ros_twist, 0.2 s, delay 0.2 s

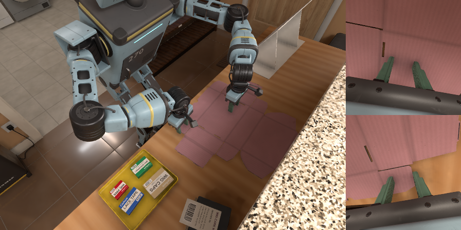R 453 -142 814, 0 8 -100, 2 -100 -8, 42. L 570 95 815, 1 0 -100, -1 -100 0, 42. Base. Camera 790 -520 1590, -43 42 -80, 76 65 -7

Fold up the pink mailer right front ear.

right_twist: {linear: {x: 0.001, y: 0.005, z: 0.036}, angular: {x: 0.00, y: 0.00, z: 0.00}}
right_gripper: {position: 0.040}
left_twist: {linear: {x: 0.000, y: 0.000, z: 0.000}, angular: {x: 0.00, y: 0.00, z: 0.00}}
left_gripper: {position: 0.042}
cmd_vel: {linear: {x: 0.000, y: 0.000}, angular: {z: 0.00}}
